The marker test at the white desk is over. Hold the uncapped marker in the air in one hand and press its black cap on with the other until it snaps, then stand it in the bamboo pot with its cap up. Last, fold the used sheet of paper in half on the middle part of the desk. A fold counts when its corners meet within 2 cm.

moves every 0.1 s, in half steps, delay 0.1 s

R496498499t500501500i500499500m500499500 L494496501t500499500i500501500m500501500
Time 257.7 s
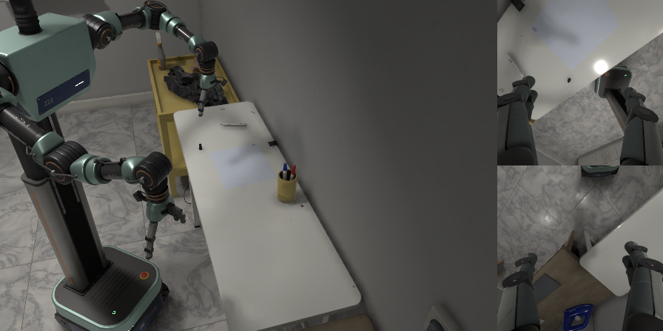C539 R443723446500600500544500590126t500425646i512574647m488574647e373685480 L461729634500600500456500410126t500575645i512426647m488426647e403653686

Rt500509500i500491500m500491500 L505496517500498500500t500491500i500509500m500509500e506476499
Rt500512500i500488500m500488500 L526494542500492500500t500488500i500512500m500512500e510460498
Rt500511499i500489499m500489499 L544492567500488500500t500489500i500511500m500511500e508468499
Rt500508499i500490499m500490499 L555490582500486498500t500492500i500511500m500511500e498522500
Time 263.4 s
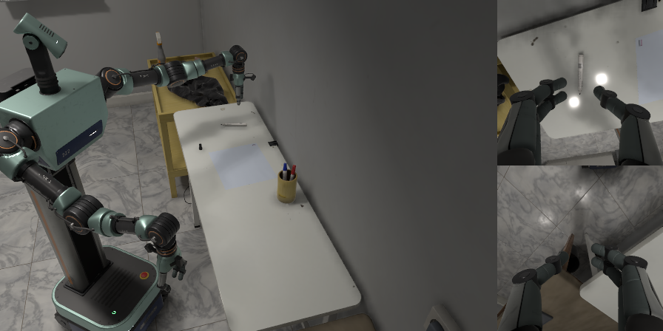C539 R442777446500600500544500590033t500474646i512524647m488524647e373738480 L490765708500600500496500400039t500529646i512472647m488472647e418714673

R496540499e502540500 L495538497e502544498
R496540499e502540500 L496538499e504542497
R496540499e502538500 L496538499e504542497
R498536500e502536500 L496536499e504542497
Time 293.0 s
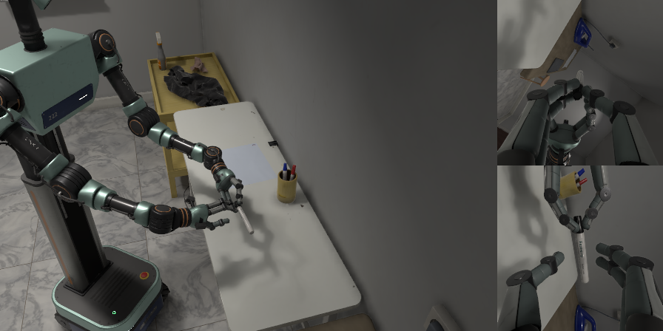C539 R483750492584534542537407501047t500467645i512531646m488532646e362718497 L492753510542514410553416512003t500511645i512491646m488489647e398726597

R474486488 L510508555482470503500
R487492496 L507504554482468503500t500489495
L509500551485466505500t500490495
L509498551485466505500t500489495
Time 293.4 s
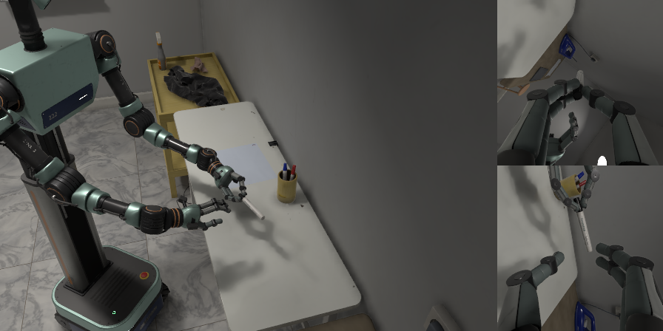C539 R479748490584534542537407501047t500467645i512531646m488532646e356722497 L495755522561505421550420533003t500511645i512491646m488489647e392730602

R498498500 L511494551485466507500t500490496
L513490552485464509500
L513486549485466509500
L510484545488470510500t500489495
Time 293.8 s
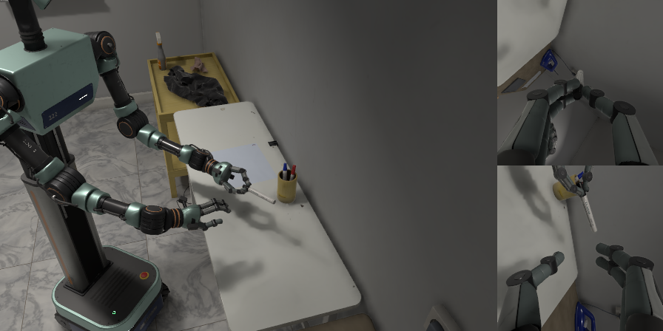C539 R479748490584534542537407501047t500467645i512531646m488532646e356722497 L499754534579501438543427554003t500511645i512491646m488489647e384733604

L512480543490474512500t500490495m500509496
L513478540492478514500
L515474540492478514500
L515472542495480515500
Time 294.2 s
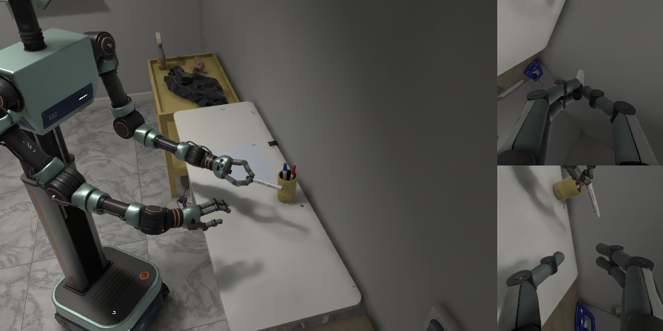C539 R479748490584534542537407501047t500467645i512531646m488532646e356721497 L503751543588505453538435566003t500510645i512491646m488489647e381734605

L516466546495482519500
L519460548496484523500
L523452551499486527500
L528444554499488531500
